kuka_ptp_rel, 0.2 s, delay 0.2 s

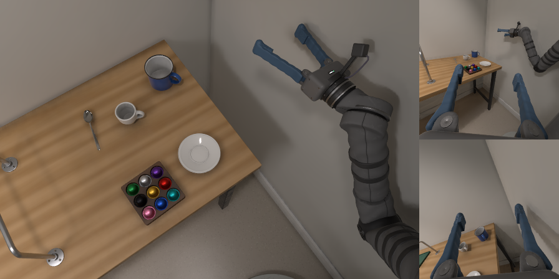R joints 2 24 46 128 44 -68 -144, 480 -635 325, 89 -46 -7, -46 -84 -29, 124. L joints -12 63 -10 135 -58 35 -89, 374 121 228, 31 -95 -7, -95 -30 -8, 124. Camera 423 -140 915, 15 -33 -93, -90 -44 1

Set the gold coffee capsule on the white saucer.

R: PTP_REL {A1 0.77, A2 -0.61, A3 -2.26, A4 1.23, A5 -1.61, A6 -3.46, A7 2.23}
R: GRIP(84.0)
